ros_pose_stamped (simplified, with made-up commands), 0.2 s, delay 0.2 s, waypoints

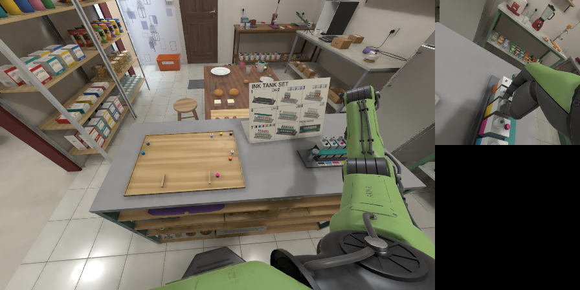R 449 -695 124, -1 -1 -100, -30 -95 2, 3, tips 14 33 124, 18 58 125, 6 45 62, -10 43 56. Base. Camera 127 -18 584, 65 -14 -75, -21 -98 0
pose: {position: {x: 0.4488, y: -0.6955, z: 0.1236}, orientation: {x: 0.988, y: -0.152, z: -0.002, w: 0.008}}
gripper: {position: 0.0035}
thumb: {thumb_x: 0.0144, thumb_y: 0.0327, thumb_z: 0.1241}
index: {index_x: 0.0179, index_y: 0.0576, index_z: 0.1254}
middle: {middle_x: 0.0064, middle_y: 0.0448, middle_z: 0.0624}
ring: {ring_x: -0.0100, ring_y: 0.0430, ring_z: 0.0556}
base: {forward: 0.0000, left: 0.0000, turn_left: 0.000}

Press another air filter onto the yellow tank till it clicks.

pose: {position: {x: 0.4485, y: -0.6957, z: 0.1231}, orientation: {x: 0.988, y: -0.156, z: 0.000, w: 0.010}}
gripper: {position: 0.0110}
thumb: {thumb_x: 0.0157, thumb_y: 0.0271, thumb_z: 0.1242}
index: {index_x: 0.0181, index_y: 0.0634, index_z: 0.1256}
middle: {middle_x: 0.0063, middle_y: 0.0448, middle_z: 0.0623}
ring: {ring_x: -0.0100, ring_y: 0.0422, ring_z: 0.0573}
base: {forward: 0.0000, left: 0.0000, turn_left: -0.001}
